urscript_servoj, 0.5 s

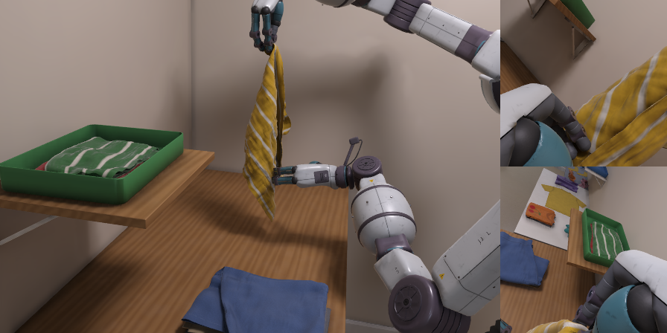R joints 133 54 -98 85 124 -79 -37, 708 -285 586, -3 -9 -100, 35 93 -9, 0, tips 22 44 155, 30 64 155, 6 63 155. L joints 44 3 -68 105 -42 -77 146, 628 -268 216, 70 -66 -28, -68 -73 1, 38, tips 21 -29 153, 30 -87 155, 6 -87 154. Torso joints 526. Base. Camera 468 974 669, 20 -92 -33, -97 -23 4
servoj([2.3270, 0.9413, -1.7147, 1.4875, 2.1602, -1.3828, -0.6410]) # right
rq_move(255) # right
set_thumb([0.022, 0.044, 0.155]) # right
set_index([0.030, 0.064, 0.155]) # right
set_middle([0.006, 0.063, 0.155]) # right
servoj([0.7602, 0.0596, -1.1917, 1.8258, -0.7373, -1.3465, 2.5507]) # left
rq_move(174) # left
set_thumb([0.021, -0.029, 0.153]) # left
set_index([0.030, -0.087, 0.155]) # left
set_middle([0.006, -0.087, 0.154]) # left
set_torso([0.526])
set_base([0.000, 0.000, 0.0000])

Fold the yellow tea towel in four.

set_thumb([0.022, 0.056, 0.151]) # right
set_index([0.029, 0.055, 0.152]) # right
set_middle([0.006, 0.061, 0.154]) # right
servoj([0.7541, 0.0014, -1.2094, 1.7361, -0.8525, -1.3655, 2.6602]) # left
set_base([0.000, 0.000, 0.0001])
